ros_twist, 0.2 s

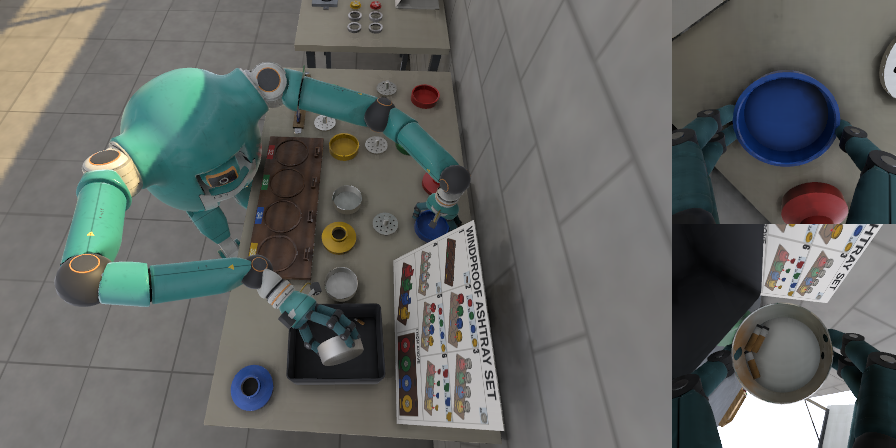R 725 -94 214, 96 14 -23, 13 49 86, 83, tips 0 -53 145, 12 48 147, -12 47 147. L 634 378 24, 0 1 -100, -97 -25 0, 96, tips 0 60 146, 12 -54 146, -12 -53 147. Base. Camera 823 -181 992, -36 31 -88, 68 74 -1

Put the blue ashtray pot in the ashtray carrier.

right_twist: {linear: {x: -0.048, y: 0.022, z: 0.040}, angular: {x: -1.34, y: -0.60, z: -0.08}}
right_gripper: {position: 0.068}
right_thumb: {thumb_x: 0.000, thumb_y: 0.000, thumb_z: 0.000}
right_index: {index_x: 0.000, index_y: 0.000, index_z: 0.000}
right_middle: {middle_x: 0.000, middle_y: 0.000, middle_z: 0.000}
left_twist: {linear: {x: 0.000, y: 0.000, z: 0.000}, angular: {x: 0.00, y: 0.00, z: 0.00}}
left_gripper: {position: 0.082}
left_thumb: {thumb_x: 0.000, thumb_y: 0.000, thumb_z: 0.000}
left_index: {index_x: 0.000, index_y: 0.000, index_z: 0.000}
left_middle: {middle_x: 0.000, middle_y: 0.000, middle_z: 0.000}
cmd_vel: {linear: {x: 0.000, y: 0.000}, angular: {z: 0.00}}
